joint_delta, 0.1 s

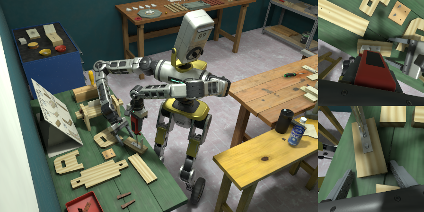R joints 53 75 -82 117 102 -40 -56, 352 -195 839, 12 63 -77, 99 -17 1, 78. L joints 117 -8 -109 88 115 -69 70, 368 -114 996, 8 -3 -100, -29 -96 0, 42. Torso joints 410. Base. Camera 1267 475 1988, -70 -35 -63, -46 89 1

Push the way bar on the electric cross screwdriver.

R501499501498504497498500 L488495489500491511500490 T499 B500500500
